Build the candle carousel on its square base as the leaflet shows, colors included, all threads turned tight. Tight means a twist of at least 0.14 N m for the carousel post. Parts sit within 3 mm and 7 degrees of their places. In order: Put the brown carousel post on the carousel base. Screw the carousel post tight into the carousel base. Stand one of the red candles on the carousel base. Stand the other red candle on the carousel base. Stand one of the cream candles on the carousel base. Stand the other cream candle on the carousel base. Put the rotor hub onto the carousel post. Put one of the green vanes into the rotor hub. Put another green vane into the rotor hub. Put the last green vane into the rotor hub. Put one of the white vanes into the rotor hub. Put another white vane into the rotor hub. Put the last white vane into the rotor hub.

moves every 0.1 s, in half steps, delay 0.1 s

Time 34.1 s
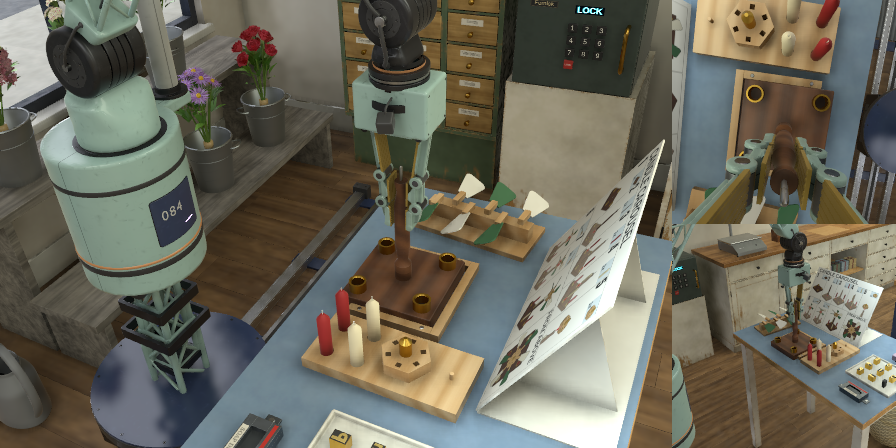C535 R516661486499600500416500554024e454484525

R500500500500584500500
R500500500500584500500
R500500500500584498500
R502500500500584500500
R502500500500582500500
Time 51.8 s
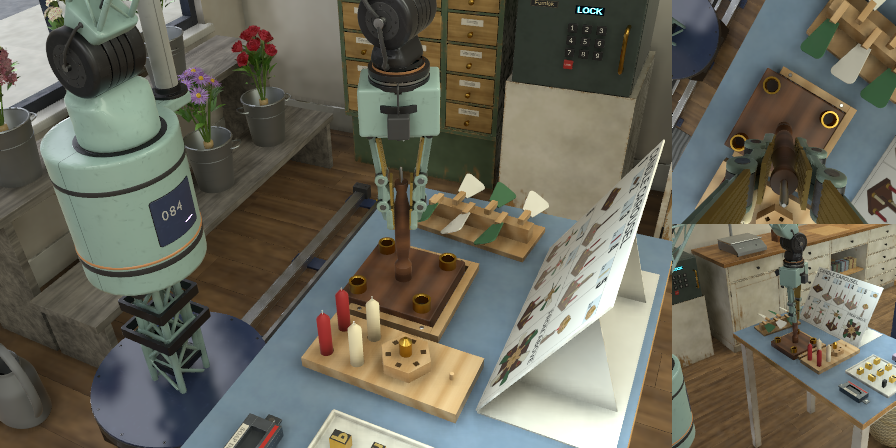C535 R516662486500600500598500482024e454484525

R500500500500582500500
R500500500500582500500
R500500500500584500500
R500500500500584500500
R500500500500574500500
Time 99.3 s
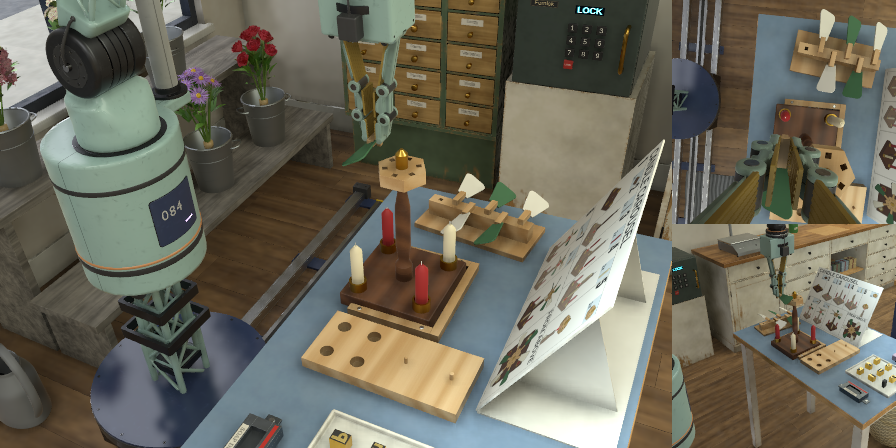C535 R506627499502600504586500449011e427467543

R524490407
R527512427
R520524457
R511526480
R504516496
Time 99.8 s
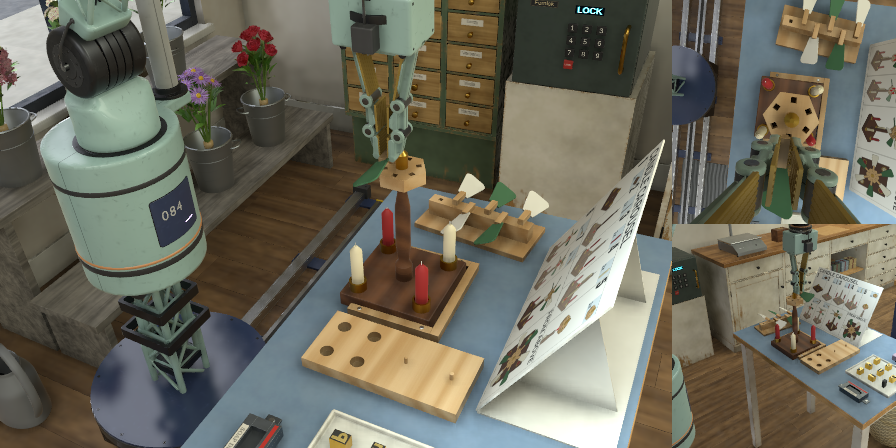C535 R511625479501600505587502451011e433472532

R502508498
hold
hold
hold
R500504500
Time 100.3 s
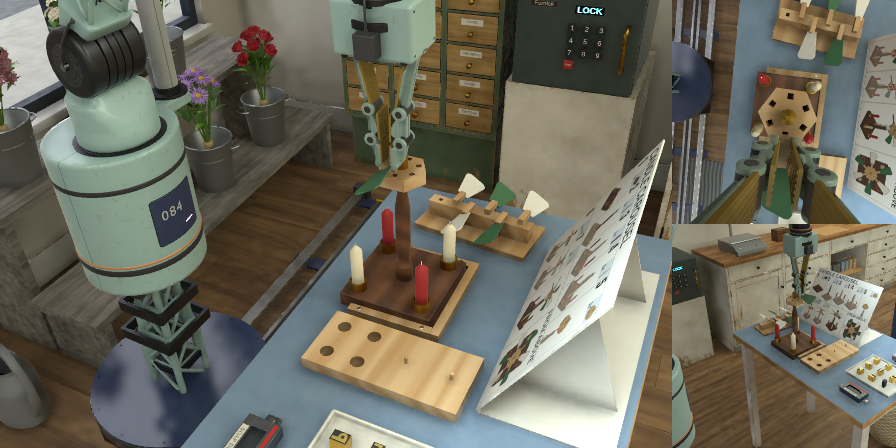C535 R511627478502600503587500451011e433472532

R500508500
R500512500
R500510500
R500510500
R500508500
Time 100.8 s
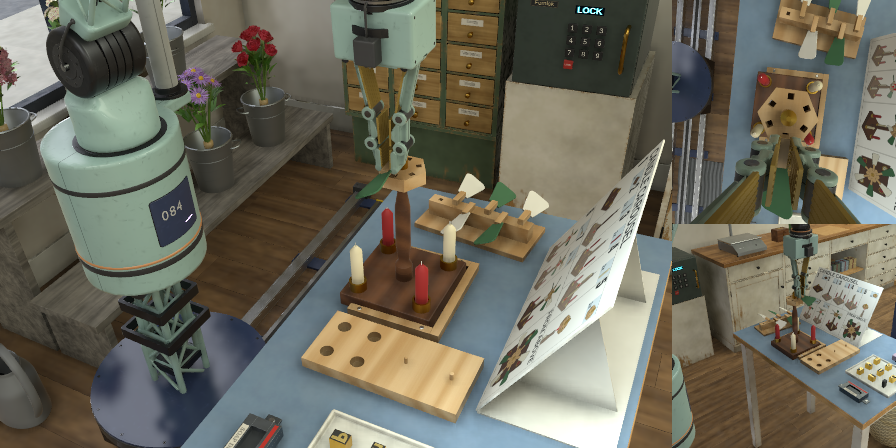C535 R511629478501600503587500451011e434473531

R500510500
R500510500
R500510500
R500510500
R500510500
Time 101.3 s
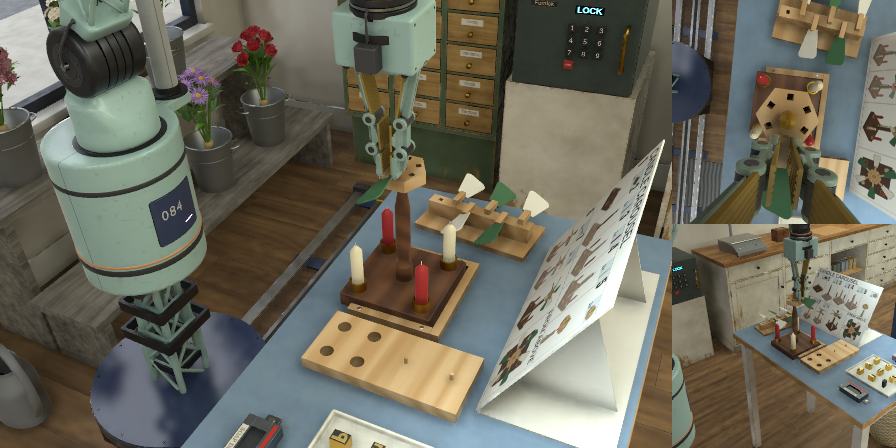C535 R511632478502600503587500451011e436473530

R500510500
R500506500
hold
hold
R500500500500500500510
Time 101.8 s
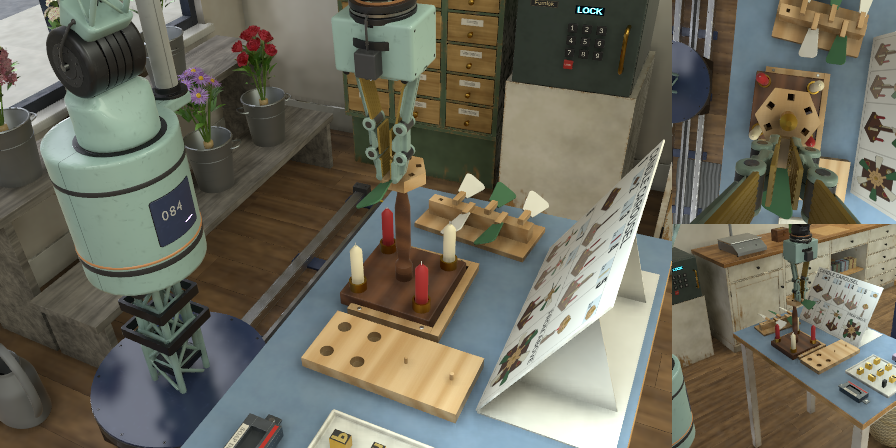C535 R511633478502600503587500451011e436474529

R500500500500500500508
hold
hold
R500498500
R500482500
R502464502
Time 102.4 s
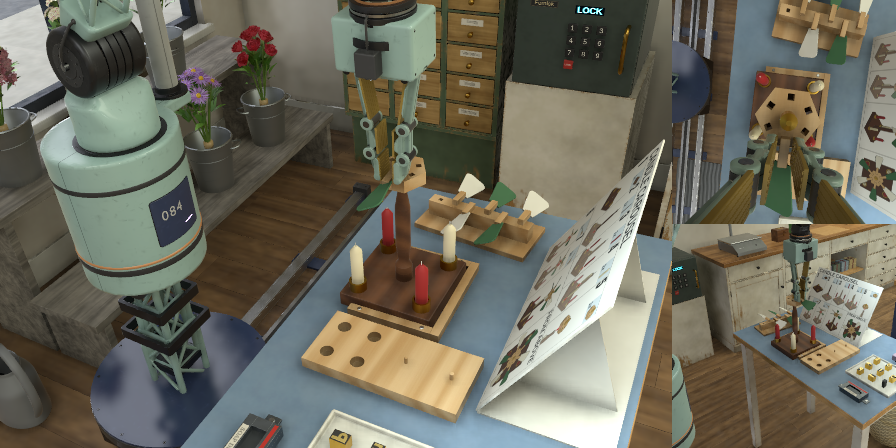C535 R511633478502600503587500451019e436474530

R514448509
R531444523500500500504
R558464544500502502500
R577494563500504502500
R589536570
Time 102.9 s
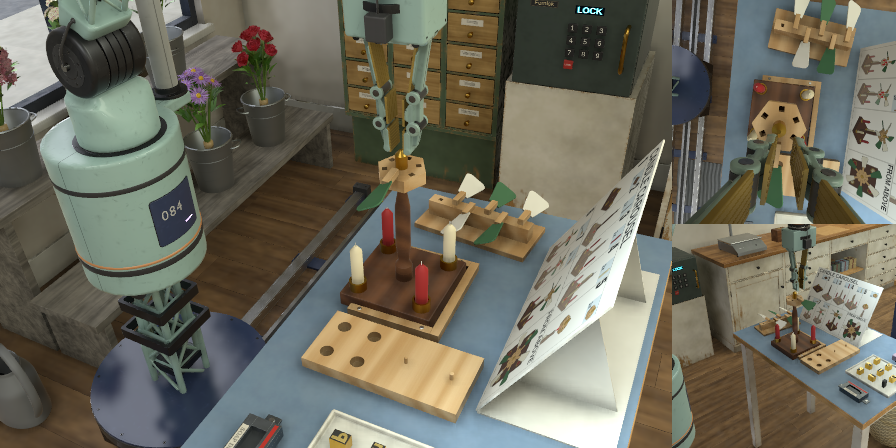C535 R517622482502600502587500450020e434472535

R585562568502504500500
R579580563502504498500
R573588559502504498500
R568592555502504496500
R566598551502504496500
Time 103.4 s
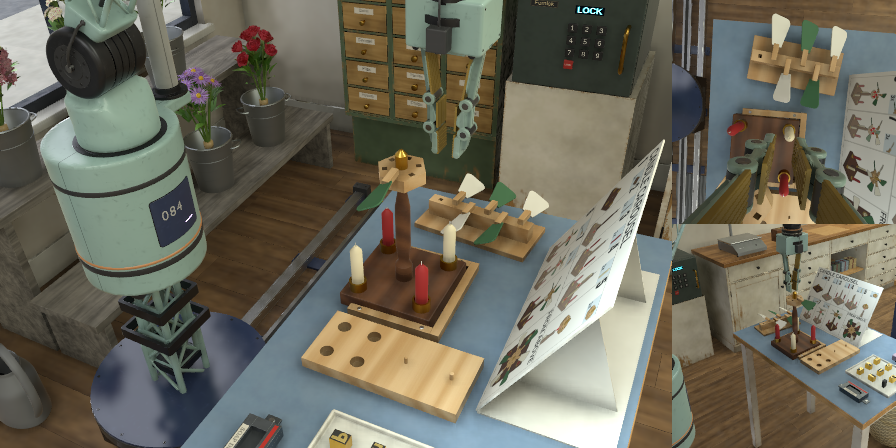C535 R538637499499600502585502447023e454481537

R566600549500504496500
R564600549500504494500
R562602547500504494500
R560600541502504496500
R554588536502504496500
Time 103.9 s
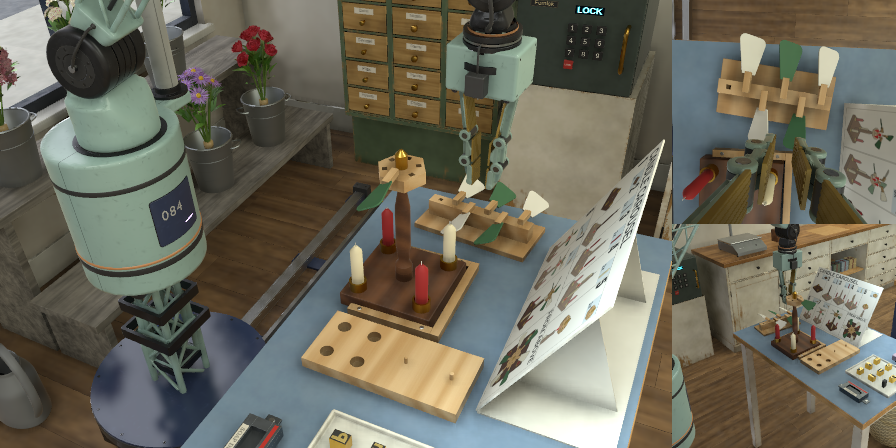C535 R555662511500600502583501444023e475495538

R543572530
R529550521
R521534513
R508518506
R502506502
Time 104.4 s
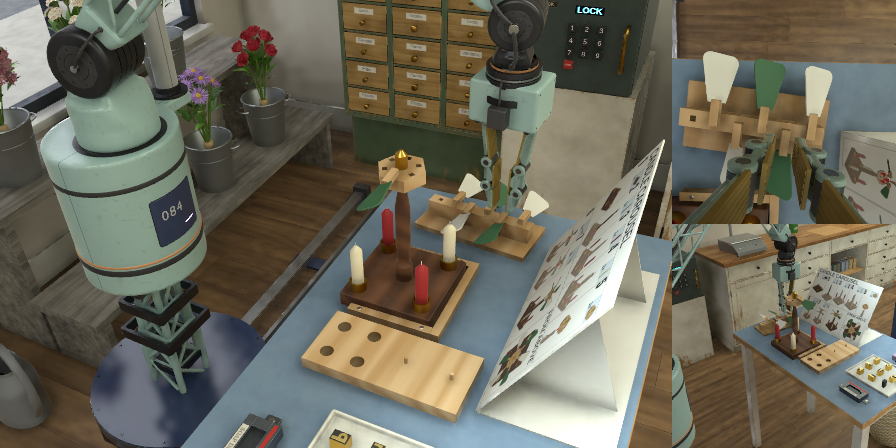C535 R565678518500600502582501443023e488507539

R500500500
hold
R500502500
R500514500
R500530500
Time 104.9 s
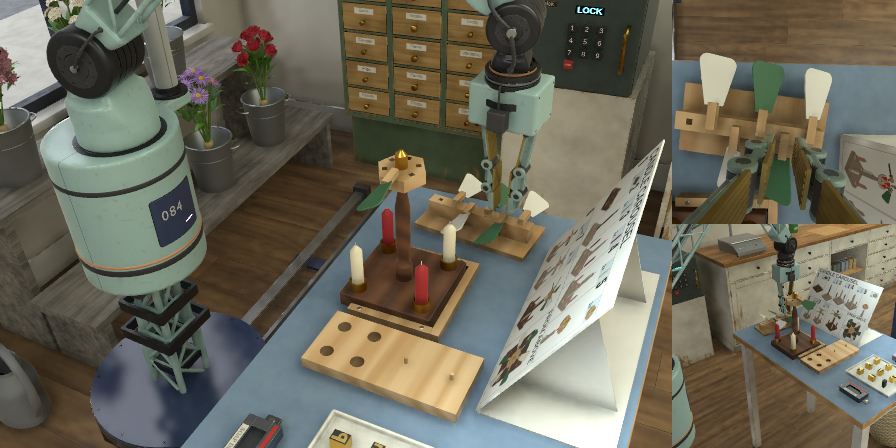C535 R565679518501600503582500443023e488507539

R500536500
R500530500
R500516500
hold
hold
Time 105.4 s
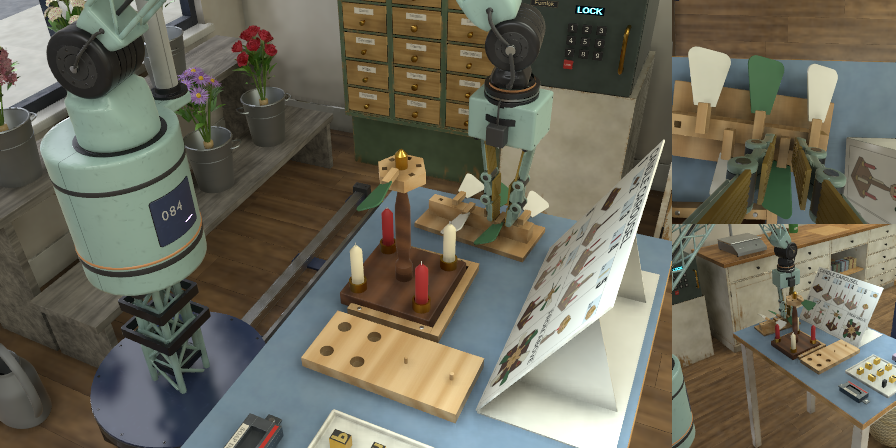C535 R565686518501600503582501443023e492511538

R500500500500500500477
hold
hold
hold
hold
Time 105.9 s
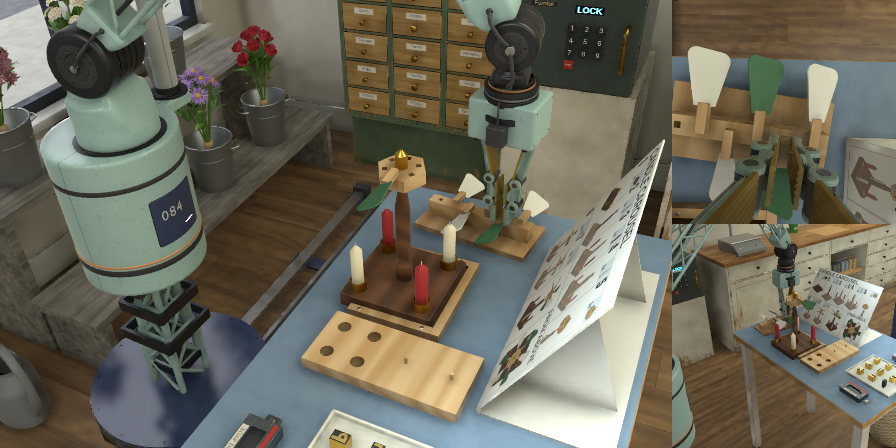C535 R565686518501600503582500443011e492511538

hold
R500500500498500500500
R500498502496500500500
R500494502494500498500
R500486502494500498500
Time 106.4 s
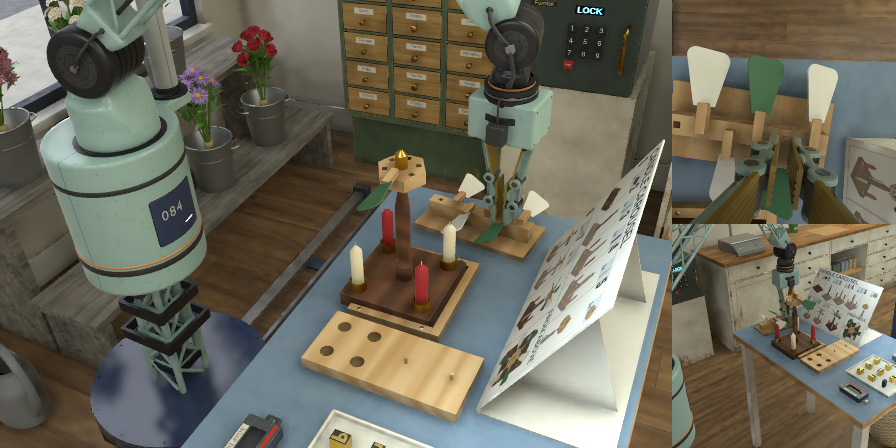C535 R565686518501600501582499443011e492511539

R500478500
R500474500
R500474500
R500484500
R500494500
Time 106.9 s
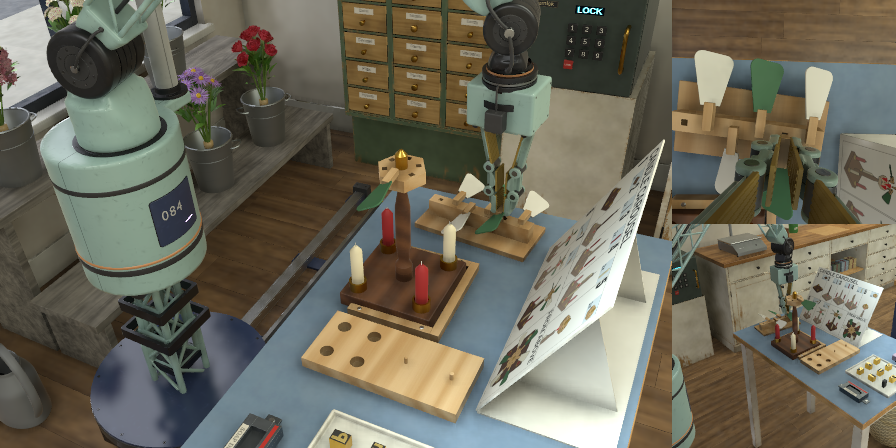C535 R565680518502600499582497443011e489507541

hold
R500500500
R500496500
R500482500500496500500
R498464498500486502500
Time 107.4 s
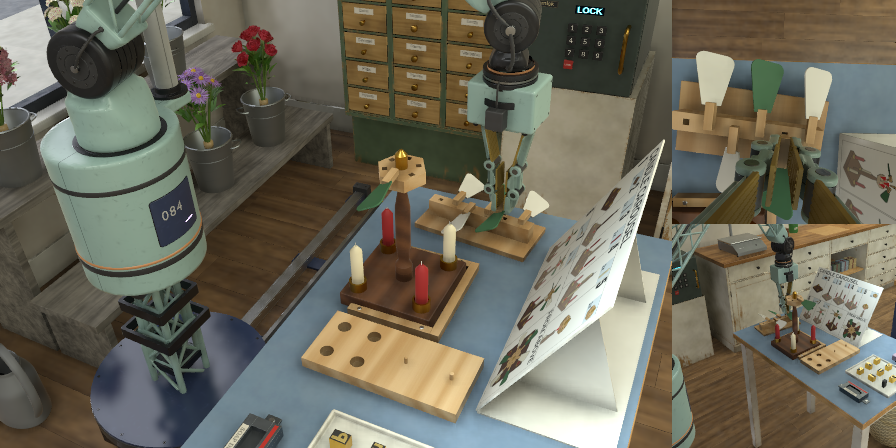C535 R565679518502600499582498443011e488506541

R490440492500466502500
R483428485500446502500
R475418475500432504500
R467420469500426504500
R463422468500422506500
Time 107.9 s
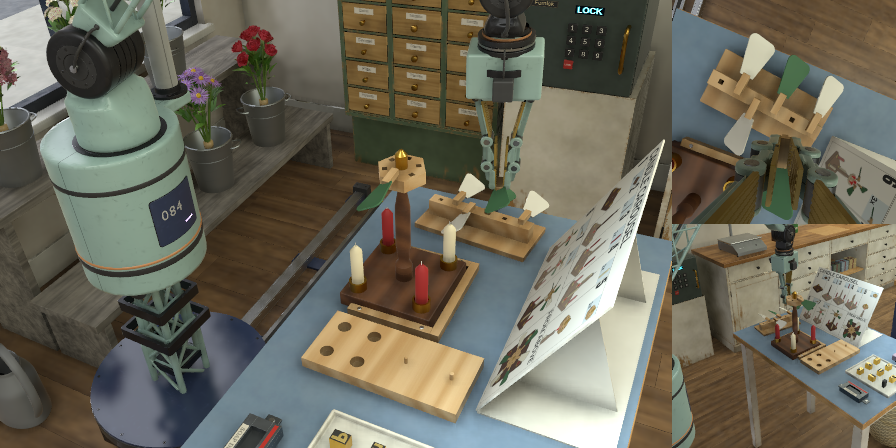C535 R561662514502600499598498482011e479498542

R460422466500422504500
R462424466500424506500
R462424466500424506500
R463422468500424506500
R461422468500422506500
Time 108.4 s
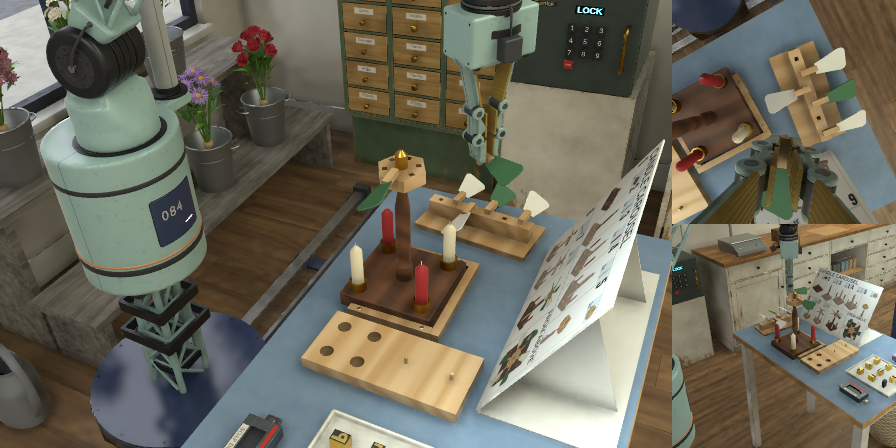C535 R551642506500600500587500549011e465487540

R458424466500422504500
R454428462500422504500
R446440458502424506500
R440458453502426506500
R438484451500432504500
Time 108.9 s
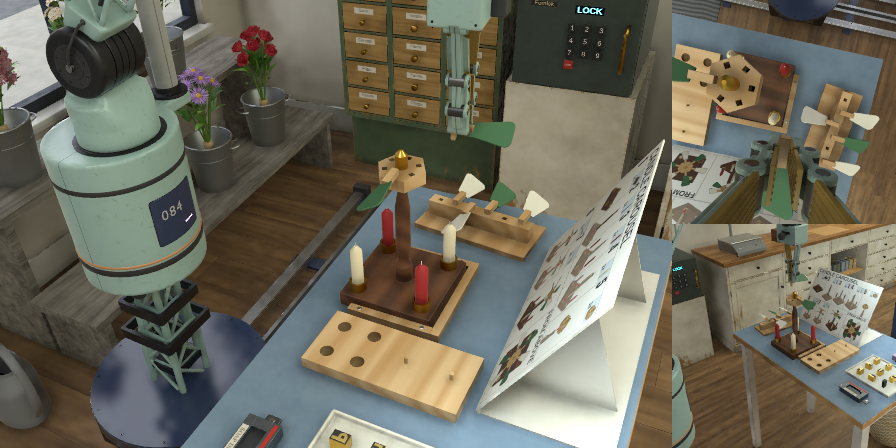C535 R539624496499600500535500594011e451478539

R438506453500444504500
R448520460500462504500
R465524471500482504500
R479518485498494502500
hold
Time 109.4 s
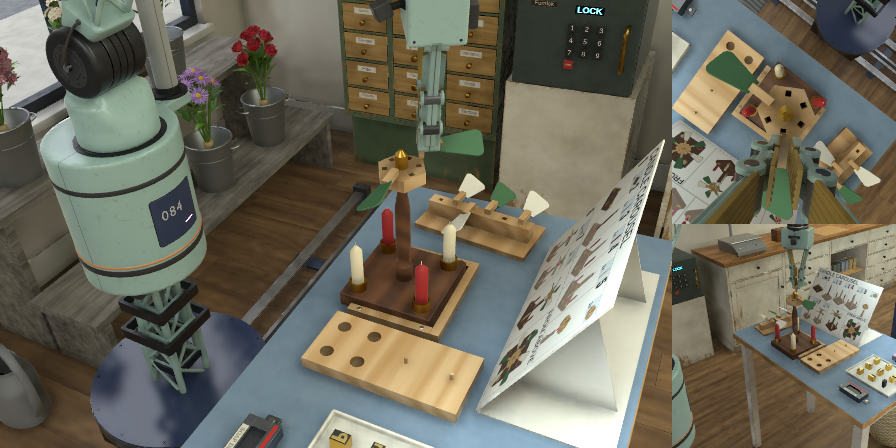C535 R526627487497600501499499600011e444476535

hold
hold
hold
R500502500
R500506500
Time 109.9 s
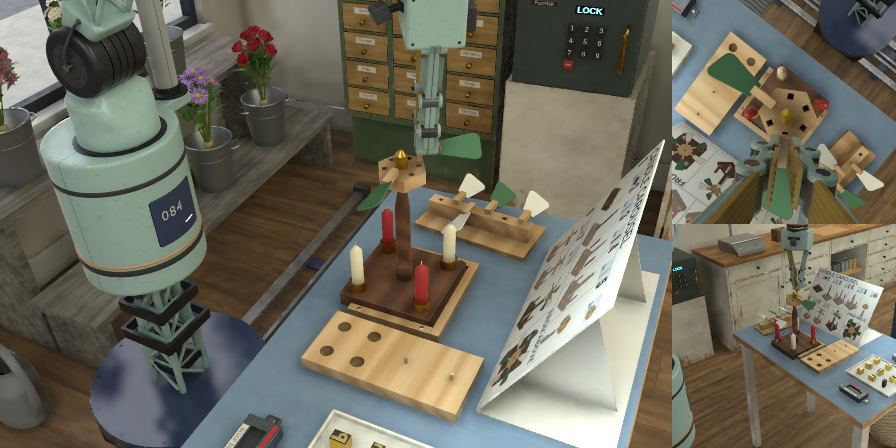C535 R526627486497600500499500600011e444476535

R500510502
R500512502
R500510500
R500510498
R500510500
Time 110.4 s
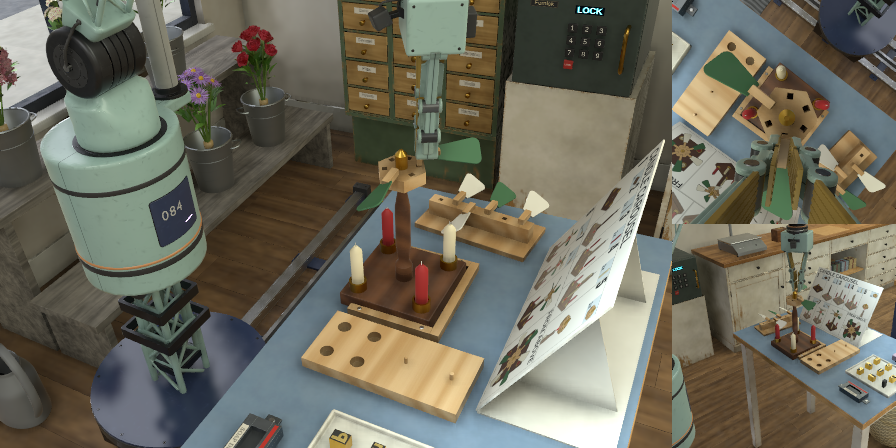C535 R526630486497600500499500600011e445477534

R500510500
R500510500
R500510500
R500510500
R500508500
